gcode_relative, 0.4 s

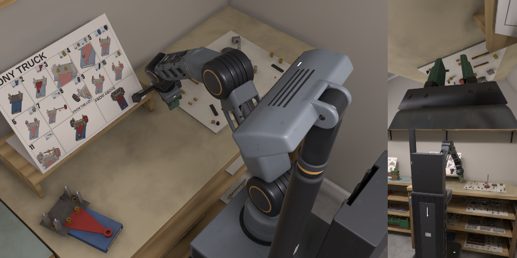R 557 -133 96, 6 -25 -97, 96 -25 13, 34. Base. Camera -205 616 1186, 43 -49 -76, -75 -66 0

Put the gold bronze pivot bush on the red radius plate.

G91 G1 X14.8 Y-116.0 Z-14.2 A-4.6 B3.7 C14.7 S34.4
